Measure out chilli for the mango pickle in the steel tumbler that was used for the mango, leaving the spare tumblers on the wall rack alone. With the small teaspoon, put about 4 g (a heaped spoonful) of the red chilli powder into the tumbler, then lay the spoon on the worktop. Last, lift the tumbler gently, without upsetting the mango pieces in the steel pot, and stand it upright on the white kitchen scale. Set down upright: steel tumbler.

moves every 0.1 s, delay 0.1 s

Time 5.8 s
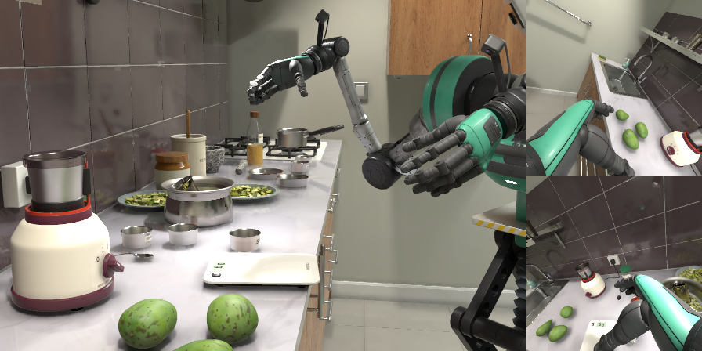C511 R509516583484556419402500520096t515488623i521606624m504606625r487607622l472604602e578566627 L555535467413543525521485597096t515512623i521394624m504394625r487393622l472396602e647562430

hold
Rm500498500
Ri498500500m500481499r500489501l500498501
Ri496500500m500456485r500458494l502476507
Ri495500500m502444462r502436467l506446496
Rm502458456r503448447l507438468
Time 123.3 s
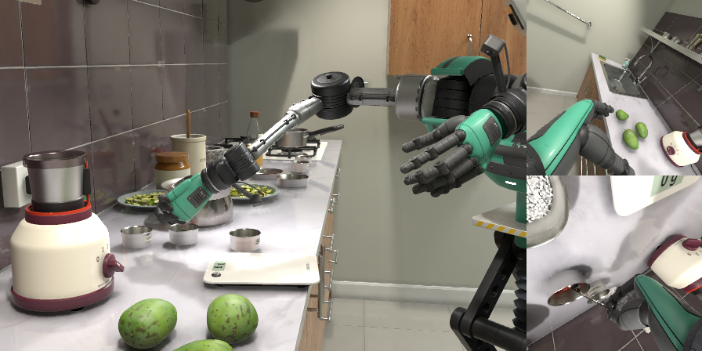C511 R445581571428521566459564435000t515541624i523552625m506553625r490543555l478542551e541520612 L555535467413543525521485597096t515512623i521394624m504394625r487393622l472396602e646562430

R497509494514503494500
R496510495513503494500
R495510496513502494500
R496510496513502493500e491509474
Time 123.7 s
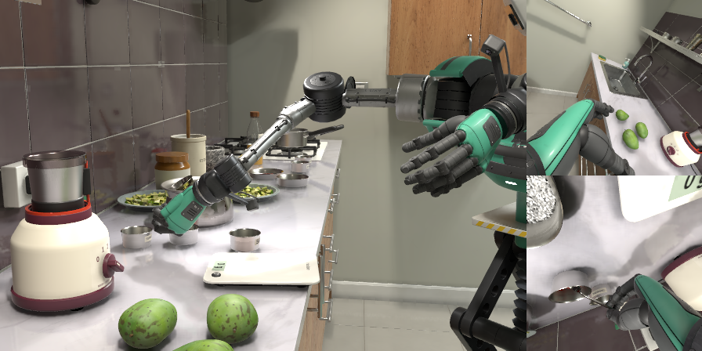C511 R444585569432512573462579451000t515541624i523552625m506553625r490543555l478542551e536521601 L555535467413543525521485597096t515512623i521394624m504394625r487393622l472396602e646562430

R497509496512501491500e493510477
R498508495512499490500
R498504493512496488500
R500502492512494487500
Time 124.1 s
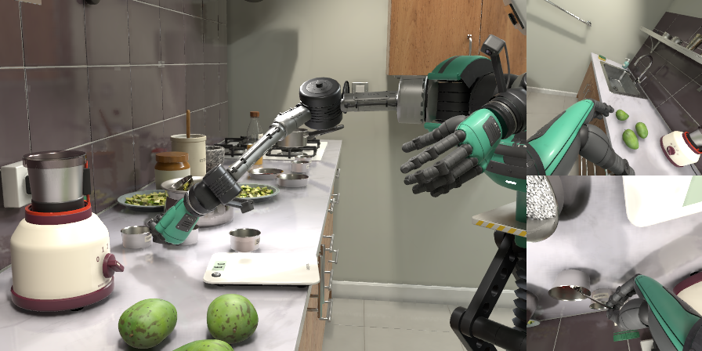C511 R443589568433507574473590466000t515541624i523553626m506553625r490543555l478542551e533524592 L555535467413543525521485597096t515512623i521394624m504394625r487393622l472396602e646562430

R501499492512493487500
R502498492512493488500
R502497493512493488500
R502497493513492488500
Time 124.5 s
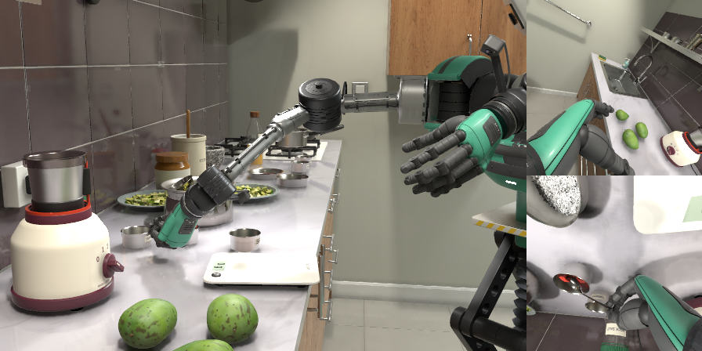C511 R443589564427507568492598481000t515541624i523553626m506553625r490543555l478542551e532524586 L555535467413543525521485597096t515512623i521394624m504394625r487393622l472396602e646562430

R503498494513493488500
R503498494513493489500
R502498496511495491500
R501499497508496493500
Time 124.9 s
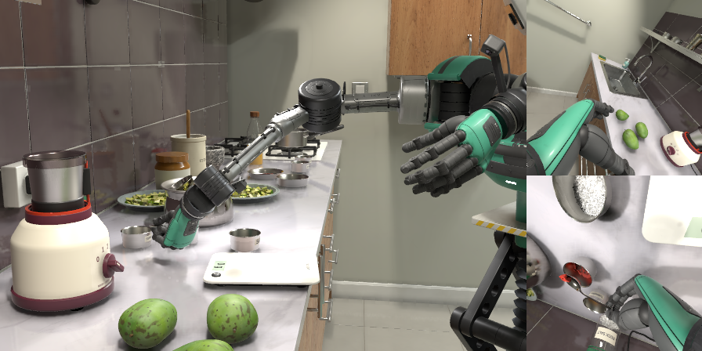C511 R444588562422508562509600499000t515541624i523553626m506553625r490543555l478542551e531524582 L555535467413543525521485597096t515512623i521394624m504394625r487393622l472396602e647562430

R501499499504498496500
R501500499502499499500
hold
hold
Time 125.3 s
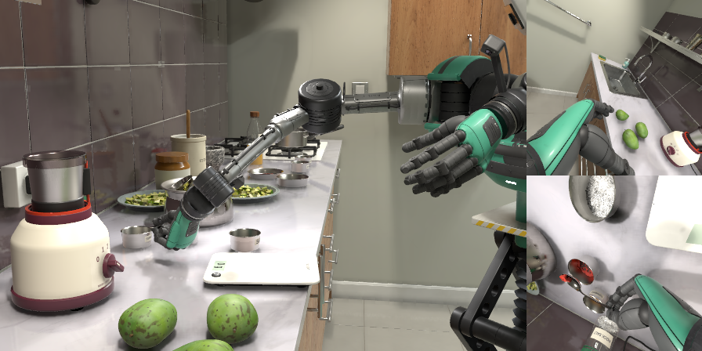C511 R444588561420508560513599505000t515541624i523553626m506553625r490543555l478542551e531524580 L555535467413543525521485597096t515512623i521394624m504394625r487393622l472396602e646562430

R500499500
hold
hold
R500499500
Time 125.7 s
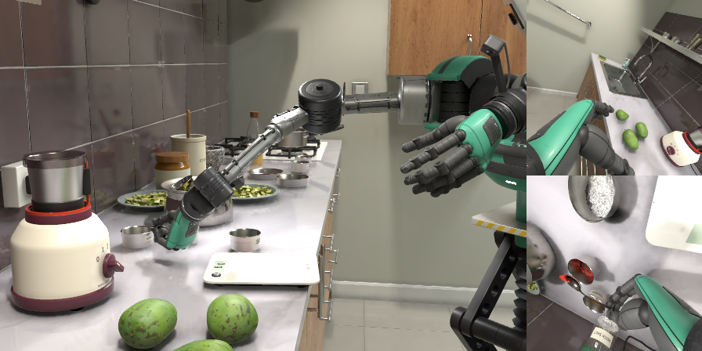C511 R444588561420507560513599505000t515541624i523553626m506553625r490543555l478542551e531524579 L555535467413543525521485597096t515512623i521394624m504394625r487393622l472396602e647562430

R500493503
R499486505
R498478510e502486513
R498473514499499500500e501485517
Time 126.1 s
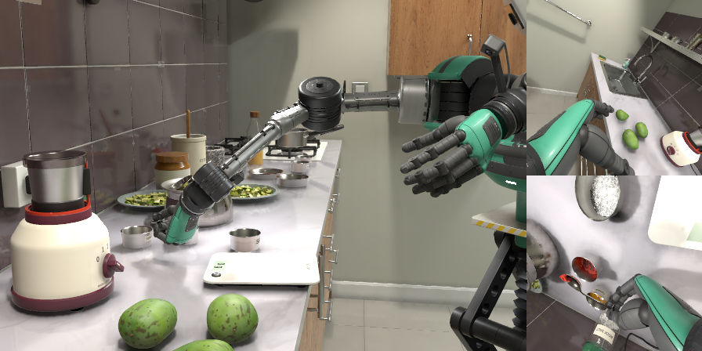C511 R444585562420507560513599505000t515541624i523553626m506553625r490543555l478542551e531523581 L555535467413543525521485597096t515512623i521394624m504394625r487393622l472396602e647562430

R497469519e504483523
R495470524
R494474529499499501500
R493478533498499501500
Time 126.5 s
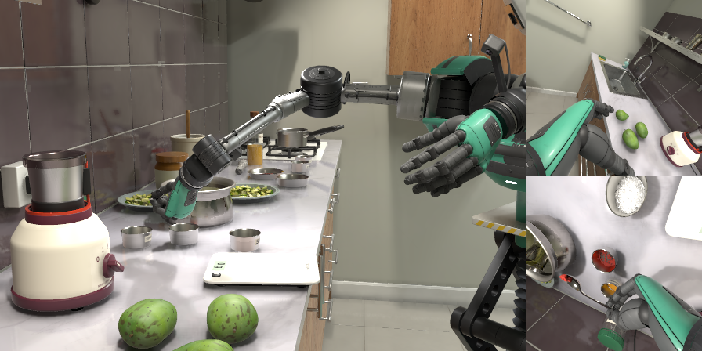C511 R442573570419508559513599504000t515541624i523553626m506553625r490543555l478542551e533517589 L555535467413543525521485597096t515512623i521394624m504394625r487393622l472396602e647562430

R493483536498498502500
R492487538498498502500
R492492540497498502500
R492494541497499502500
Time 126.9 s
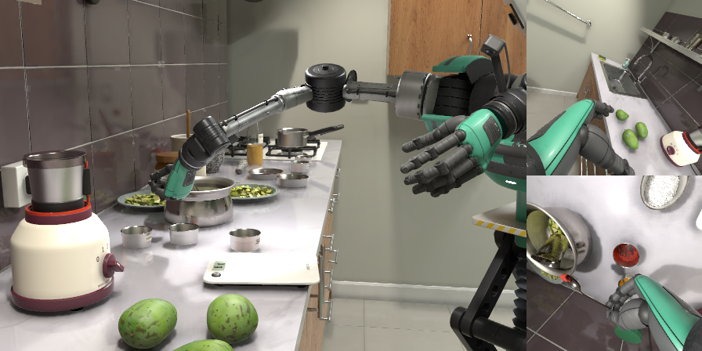C511 R438566586417508556510600500000t515541624i523553626m506553625r490543555l478542551e537516604 L555535467413543525521485597096t515512623i521394624m504394625r487393622l472396602e647562430

R492496540496499502500
R492496538495498503500
R493497537494498504500
R494497535493499506500
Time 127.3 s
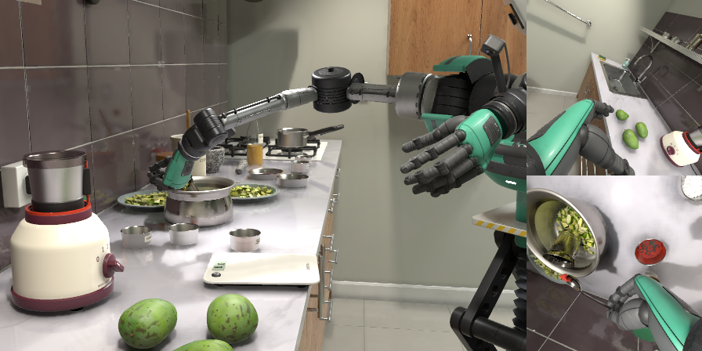C511 R435565600416509554506600494000t515541624i523553626m506553625r490543555l478542551e541517612 L555535467414543525521485597096t515512623i521394624m504394625r487393622l472396602e647562430

R495497532491500507500
R496496529489500507500
R498494524487499508500
R500494520486499509500
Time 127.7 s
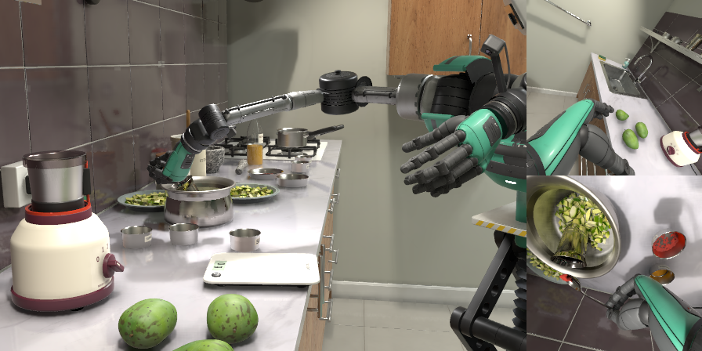C511 R432563613415508553497598481000t515541624i523553626m506553625r490543555l478542551e546519620 L555535467413543525521485597096t515512623i521394624m504394625r487393622l472396602e647562430

R503492515484499510500
R505492512483500510500
R506491510483500511500
R506492509483500511500
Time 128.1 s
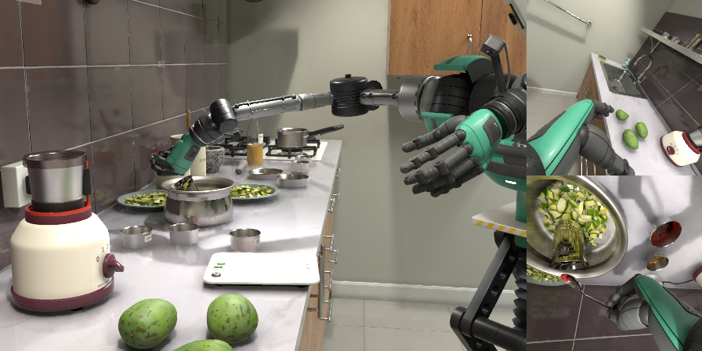C511 R433560618414508551484590459000t515541624i523553626m506553625r490543555l478542551e554522628 L555535467413543525521485597096t515512623i521394624m504394625r487393622l472396602e647562430

R506492510483499511500
R507492511483499511500
R508493512483500511500
R508494512482500511500
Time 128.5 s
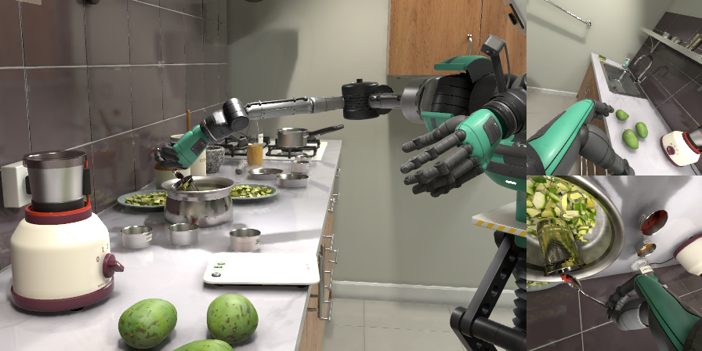C511 R436557623413507548472574439000t515541624i523553626m506553625r490543555l478542551e562525635 L555535467414543525521485597096t515512623i521394624m504394625r487393622l472396602e647562430

R509495514482500511500
R510496515483500511500e521514510
R510496515483500512500t502515494
R509495514483499512500
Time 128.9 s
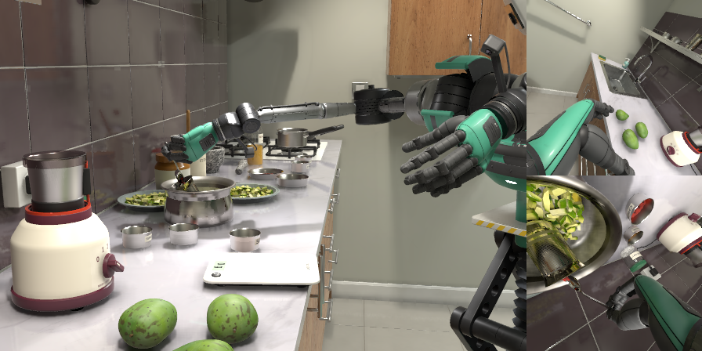C511 R439555628412506547462552423000t515541624i523553626m506553625r490543555l478542551e570529640 L555535467413543525521485597096t515512623i521394624m504394625r487393622l472396602e647562430

R509497514484499510500
R508496513486500509500
R507497510488500508500
R505497507491500506500
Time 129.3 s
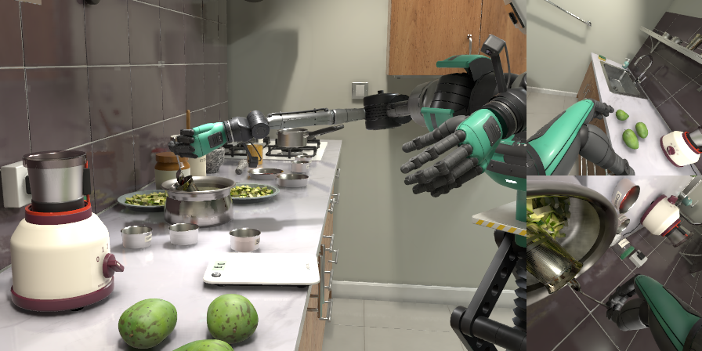C511 R443553634411504546457528414000t515541624i523553626m506553625r490543555l478542551e577533642 L555535467413543525521485597096t515512623i521394624m504394625r487393622l472396602e647562430

hold
R500499501499500501500
R500500500
hold
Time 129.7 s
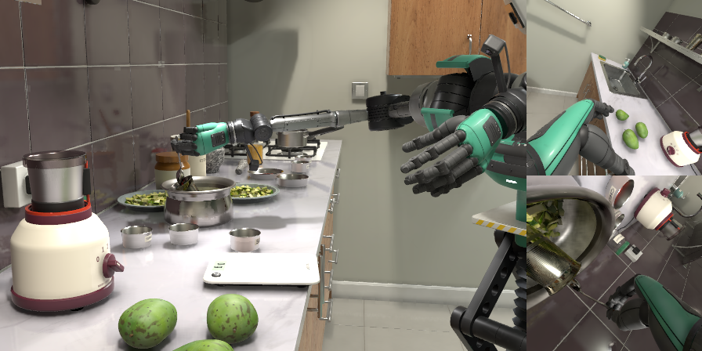C511 R443552635411503546456521413000t515541624i523553626m506553625r490543555l478542551e579533643 L555535467413543525521485597096t515512623i521394624m504394625r487393622l472396602e647562430

hold
hold
R499490501499501498500
R498482501498502495500
R500477498496503491500e497485501
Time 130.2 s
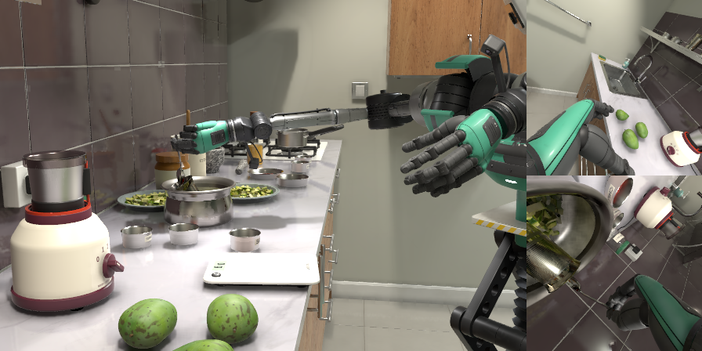C511 R443550636412505546455521413000t515541624i523553626m506553625r490543555l478542551e579532643 L555535468413543525521485597096t515512623i521394624m504394625r487393622l472396602e647562430

R504478495495504488500
R509483492493505486500
R513490489493506484500
R517498488493506483500
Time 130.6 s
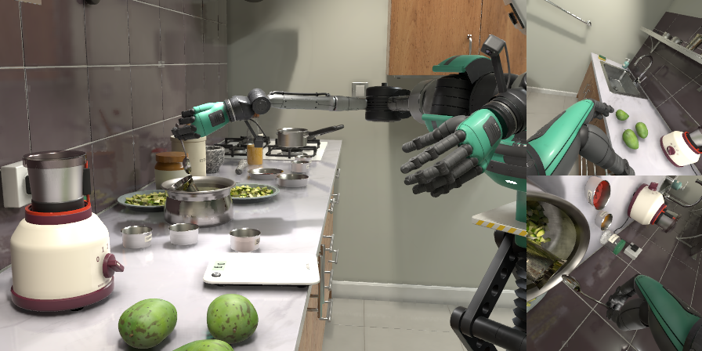C511 R446544633417523550455523414000t515541624i523553626m506553625r490543555l478542551e578528643 L555535467413543525521485597096t515512623i521394624m504394625r487393622l472396602e647562430

R520503486492506482500
R521508485492506482500
R521510484492506482500
R520513484492506482500
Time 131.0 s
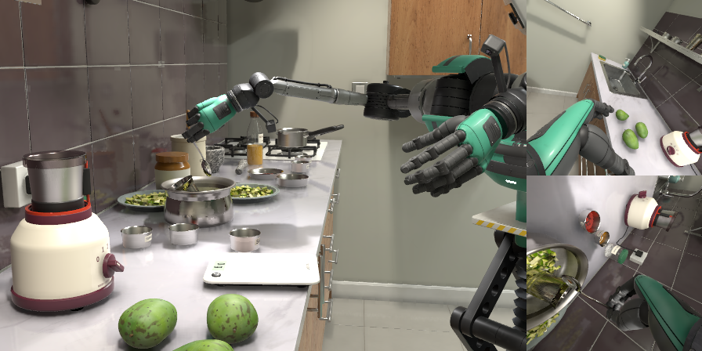C511 R455547627431551552454526415000t515541624i523553626m506553625r490543555l478542551e578526643 L555535467413543525521485597096t515512623i521394624m504394625r487393622l472396602e647562430

R521515484492506482500
R521518484493506482500
R521520484493507482500
R520523484492507482500e491500497
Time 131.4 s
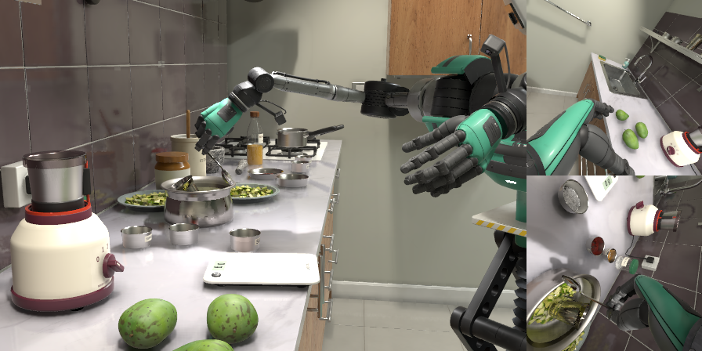C511 R465555620451571551454529416000t515541624i523553626m506553625r490543555l478542551e575525642 L555535467413543525521485597096t515512623i521394624m504394625r487393622l472396602e647562430

R520526485492506481500e491501496
R520528485492506482500
R520529485492506482500
R520532486492506482500
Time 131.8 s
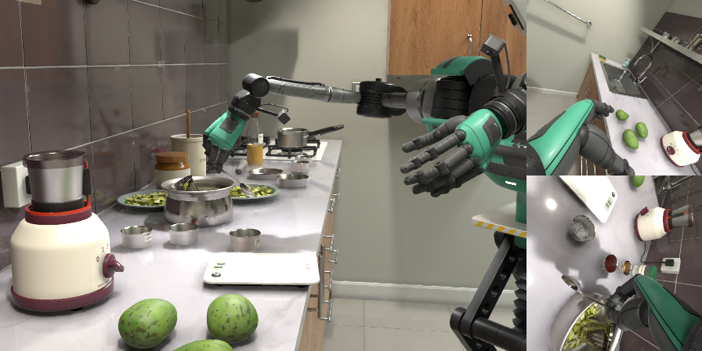C511 R473565615472584547454531417000t515541624i523553626m506553625r490543555l478542551e573525641 L555535467414543525521485597096t515512623i521394624m504394625r487393622l472396602e646562430

R518533487492506482500
R516536488493506482500
R514537490493506482500
R512536491493505484500
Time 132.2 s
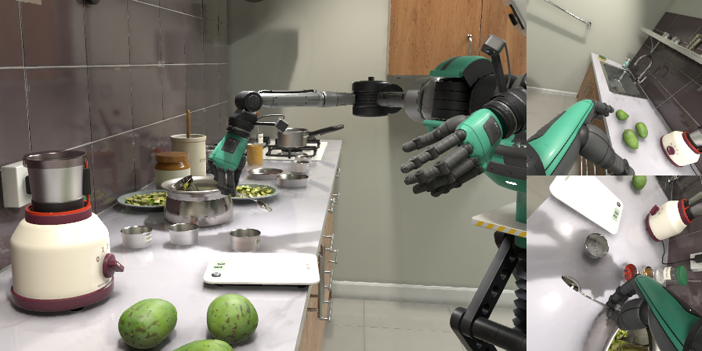C511 R481580609498592539456535417000t515541624i523553626m506553625r490543555l478542551e569524639 L555535467413543525521485597096t515512623i521394624m504394625r487393622l472396602e646562430

R510533493494504486500
R508529495495503489500
R506525496496503492500
R504519497497502495500
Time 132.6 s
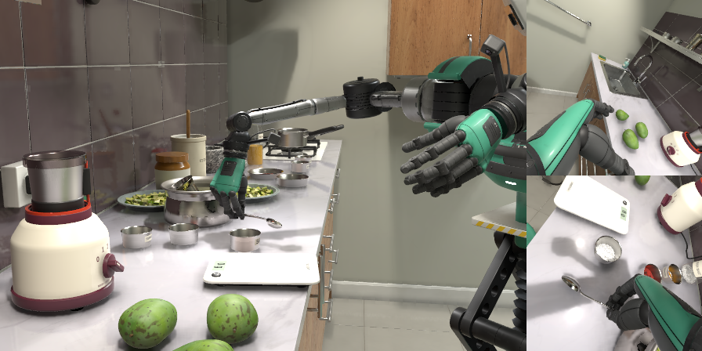C511 R485593607518593532458536417000t515541624i523553626m506553625r490543555l478542551e563524636 L555535467414543525521485597096t515512623i521394624m504394625r487393622l472396602e646562430

R502513499498501497500
R501506500
hold
hold
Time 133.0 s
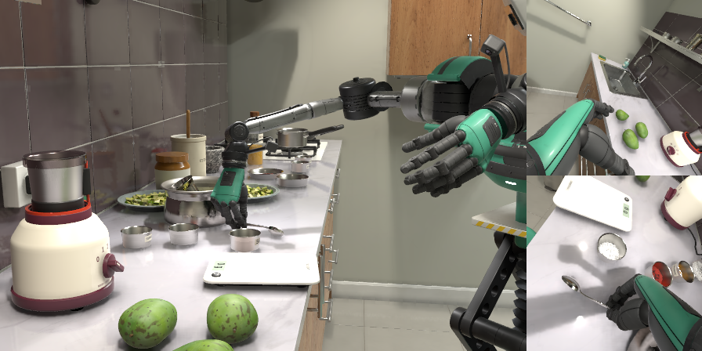C511 R486598606522593529458536417000t515541624i523553626m506553625r490543555l478542551e561524634 L555535467413543525521485597096t515512623i521394624m504394625r487393622l472396602e646562430

hold
R500502499
R500504499
R500506500500501499500
R500506500
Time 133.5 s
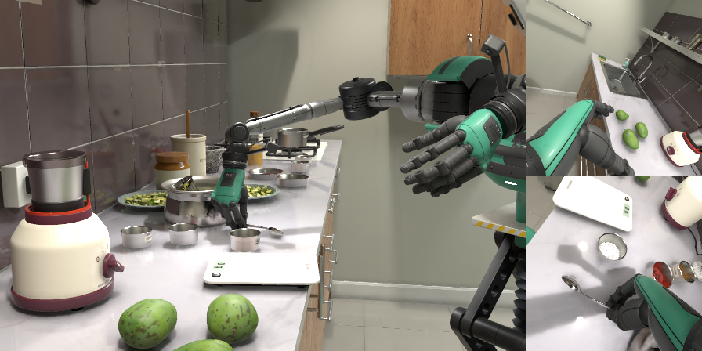C511 R486598606522593529458536417000t515541624i523553626m506553625r490543555l478542551e561524634 L555535467413543525521485597096t515512623i521394624m504394625r487393622l472396602e646562430

R501506500
R501505499
R500499500
hold
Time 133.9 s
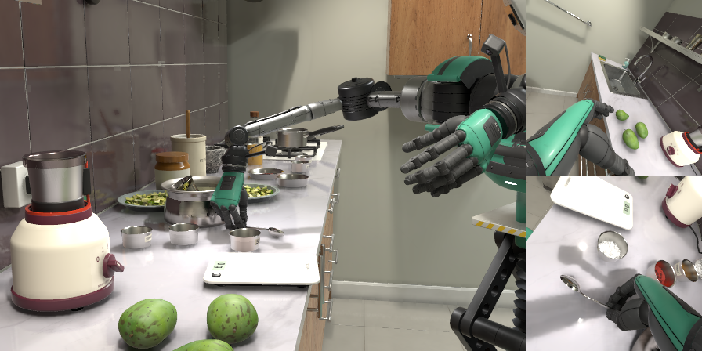C511 R486600605522593529458536417000t515540624i523551625m506552625r490543555l478542551e560524634 L555535467413543525521485597096t515512623i521394624m504394625r487393622l472396602e646562430

R500499501
hold
hold
hold
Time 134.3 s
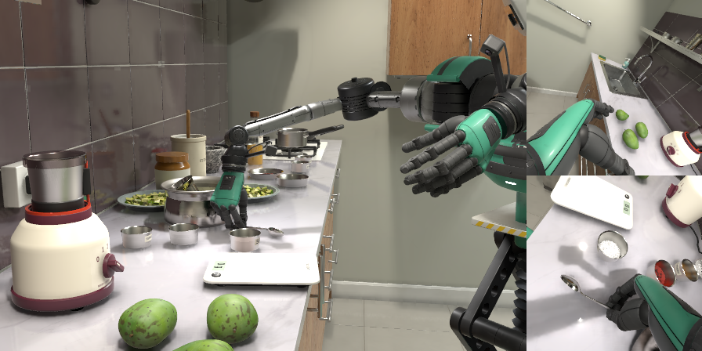C511 R486600606523593529458536417000t515540624i523552625m506552625r490543555l478542551e560524634 L555535467414543525521485597096t515512623i521394624m504394625r487393622l472396602e646562430

R501499500t501512496i499495497m499495497
R500498500t500504499i500498499m500498499
R500497500t500499500i500501500m500501500
R500497500t500499500
R500497500t500498500i499502500m500502500
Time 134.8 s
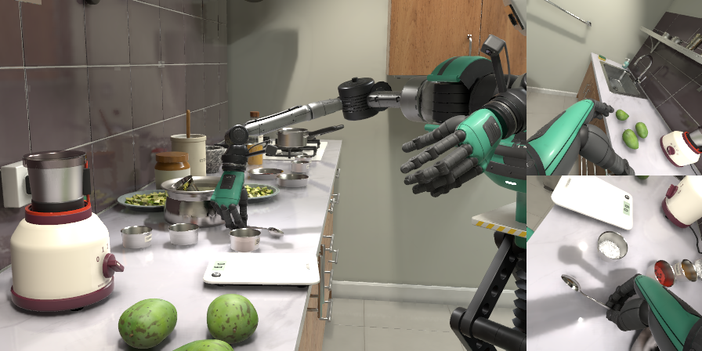C511 R486599606523593529458536417000t515539625i524553625m506553625r490543555l478542551e560524634 L555535467413543525521485597096t515512623i521394624m504394625r487393622l472396602e646562430

R500497500t500498500i500502500m500502500
R500496500t500494500i500506500m500506500r500499501l500499501
Rt500490500i500511500m500511500r500499502
R500498500t500486500i500515500m500515500r500498506l501498505
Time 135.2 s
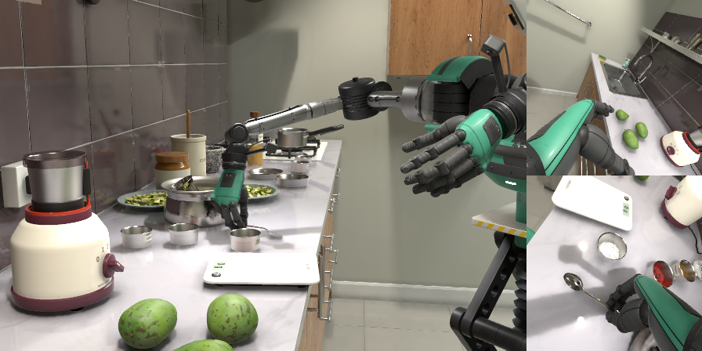C511 R486598606523593529458536417005t515536625i523556625m506556625r490543556l478542551e561524634 L555535467413543525521485597096t515512623i521394624m504394625r487393622l472396602e646562430

Rr500499504l501499503
R500499500r500498507l501499506
Rr500499505
Rr500499505l500499504
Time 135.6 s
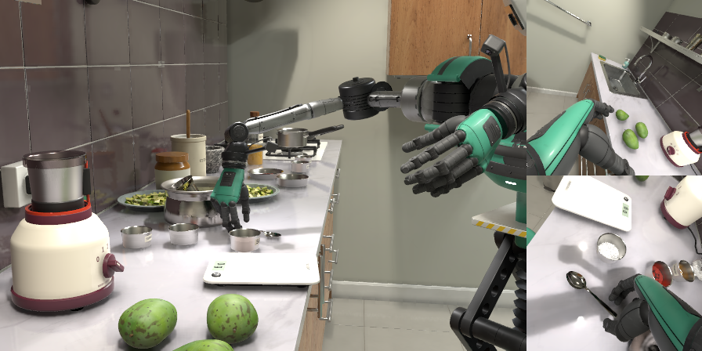C511 R486598606523593529458536417032t514523625i523571625m506571625r490541561l479540555e561524634 L555535467413543525521485597096t515512623i521394624m504394625r487393622l472396602e646562430

Rr500500502l500500502
hold
R500498500501500500500
R500490500501501501500
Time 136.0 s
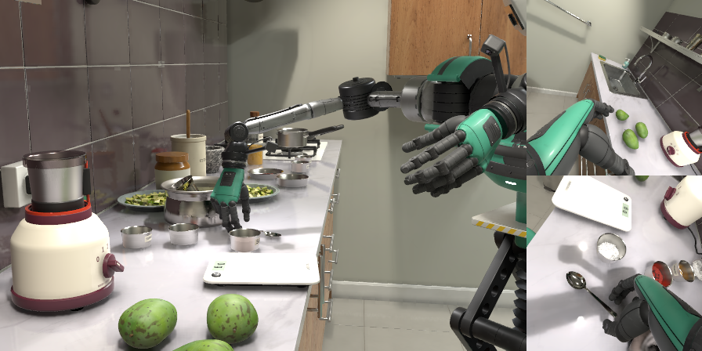C511 R486598606523593529458536417034t514522625i523571625m506571625r490540566l478539559e561524634 L555535467413543525521485597096t515512623i521394624m504394625r487393622l472396602e646562430

R499480501501502501500
R497468503502504502500
R494460505503506504500
R490454508505509505500
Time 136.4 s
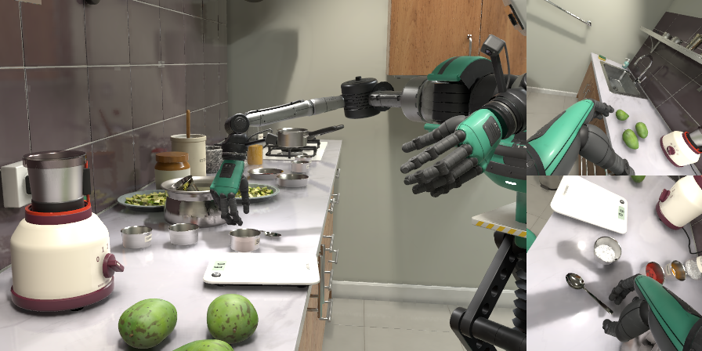C511 R485589607522593530454537419034t514522625i523571625m506571625r490540566l478539560e563523636 L555535467413543525521485597096t515512623i521394624m504394625r487393622l472396602e646562430

R486455512506511506500
R481459516507512507500
R476465520507513507500
R472473524508514507500
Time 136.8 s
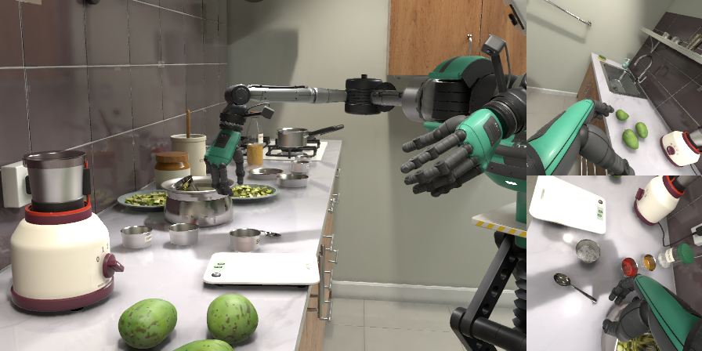C511 R480573611518592534441538429034t514522625i523571625m506571625r490540566l478539560e563522636 L555535467413543525521485597096t515512623i521394624m504394625r487393622l472396602e646562430

R470479527508514508500
R469485528509514509500
R468489528509514509500
R468494528509514509500
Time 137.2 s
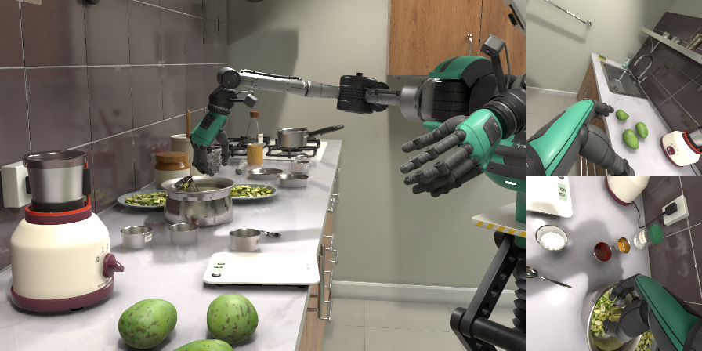C511 R468564622516590540424537446034t514522625i523571625m506571625r490540566l478539560e558521632 L555535467413543525521485597096t515512623i521394624m504394625r487393622l472396602e646562430

R468499527508514509500
R471504525508513509500
R474508523508512508500
R479511519507510507500
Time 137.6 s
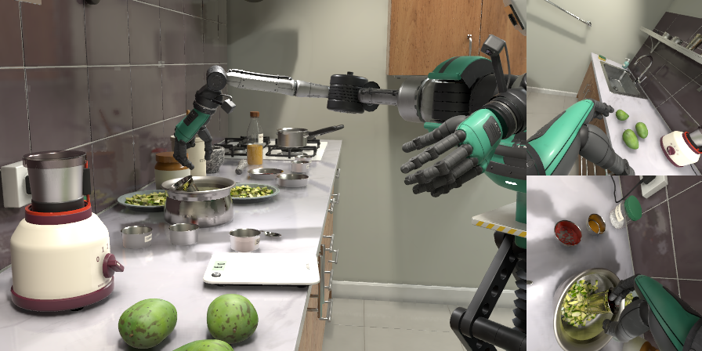C511 R455563632515588546412532466034t514522625i523571625m506571625r490540566l478539560e551521626 L555535467413543525521485597096t515512623i521394624m504394625r487393622l472396602e646562430

R484512514505507505500
R489511509504505504500
R493509506503503503500
R497505503
